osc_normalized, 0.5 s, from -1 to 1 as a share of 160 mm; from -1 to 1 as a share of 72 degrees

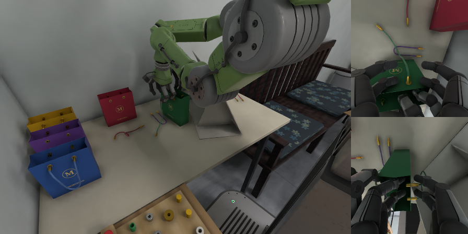R 529 -3 141, -31 1 -95, -4 -100 0, 18, tips 18 -17 146, 18 17 147, -18 17 146, -18 -17 146. L 533 74 125, 17 -1 -99, 98 -6 17, 44, tips 18 30 131, 18 -30 131, -18 -30 131, -18 30 130. Base. Camera -17 477 509, 60 -54 -59, -67 -74 -2

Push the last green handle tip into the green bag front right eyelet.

[-0.019, 0.000, 0.093, 0.000, 0.000, 0.000, 0.72, 0.000, 0.000, 0.000, 0.000, 0.000, 0.000, 0.000, 0.000, 0.000, 0.000, 0.000, 0.000, -0.014, 0.063, 0.100, 0.007, 0.000, -0.036, 0.30, 0.000, 0.000, 0.000, 0.000, 0.000, 0.000, 0.000, 0.000, 0.000, 0.000, 0.000, 0.000, 0.000, 0.000, 0.000]
